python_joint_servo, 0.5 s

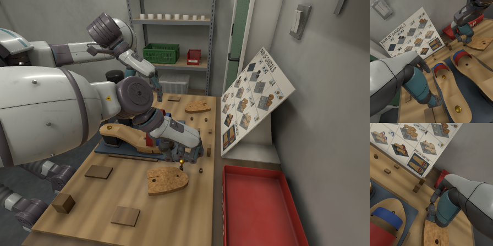R joints 146 32 -113 95 72 -56 65, 872 -50 47, 0 0 -100, 99 13 0, 2, tips 24 41 134, 27 70 137, 8 56 78. L joints 117 52 -62 126 62 -98 67, 684 168 133, 1 -1 -100, -100 -4 -1, 62, tips 21 -1 153, 21 -112 155, 9 -54 93. Torso joints 283. Base. Camera 949 -414 463, -15 79 -59, 98 19 0
right.servo_j([2.549, 0.553, -1.977, 1.661, 1.258, -0.982, 1.136])
right.gripper.move(0.002)
right.move_thumb(0.024, 0.041, 0.134)
right.move_index(0.027, 0.070, 0.137)
right.move_middle(0.008, 0.056, 0.078)
left.servo_j([2.041, 0.912, -1.075, 2.194, 1.078, -1.704, 1.165])
left.gripper.move(0.062)
left.move_thumb(0.021, -0.001, 0.153)
left.move_index(0.021, -0.112, 0.155)
left.move_middle(0.009, -0.054, 0.093)
torso.move(0.283)
base.move(0.000, 0.000, 0.000)

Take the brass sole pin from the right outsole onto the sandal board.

right.servo_j([2.537, 0.554, -1.978, 1.666, 1.242, -0.977, 1.147])
right.gripper.move(0.000)
right.move_thumb(0.025, 0.052, 0.129)
right.move_index(0.029, 0.060, 0.131)
right.move_middle(0.008, 0.056, 0.079)
left.gripper.move(0.047)
left.move_thumb(0.021, -0.015, 0.154)
left.move_index(0.022, -0.103, 0.155)
left.move_middle(0.009, -0.054, 0.089)
